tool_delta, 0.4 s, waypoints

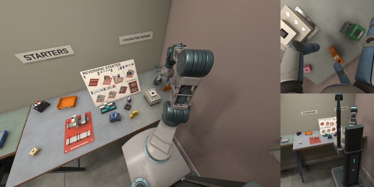R 200 558 583, -4 100 5, 90 1 44, 59, tips 0 -39 158, 124 0 138, 0 39 158, -124 0 138. Base. Camera 696, 0 78 63, 100 0 0

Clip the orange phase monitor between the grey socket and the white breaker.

R497567530498501513501t500500500i500500500m500500500r500500500 B500500500
